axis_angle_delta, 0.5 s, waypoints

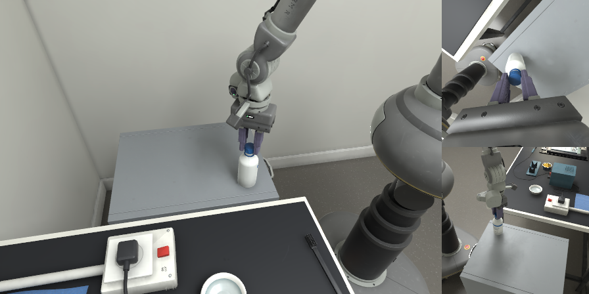R 398 274 77, 0 0 -100, 98 22 0, 26. Camera 161 749 542, 42 -61 -67, -82 -57 1

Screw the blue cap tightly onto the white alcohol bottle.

position: 0.0 0.0 -0.8; rotation: 0.04 -0.03 -1.00 2.0; gripper: 0.0
